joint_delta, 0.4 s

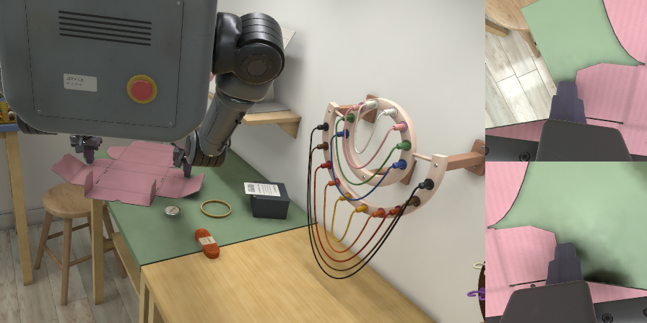R joints 26 -10 -9 53 24 -59 -3, 625 -138 16, 34 -5 -94, -15 -99 0, 0. L joints 35 -3 3 40 1 -56 -11, 674 221 16, 34 -4 -94, -14 -99 -1, 0. Torso joints 506. Base. Camera -748 -139 722, 90 -13 -42, -8 -99 13

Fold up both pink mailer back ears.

R494502476549526456489501 L477493492577506446502500 B500500500
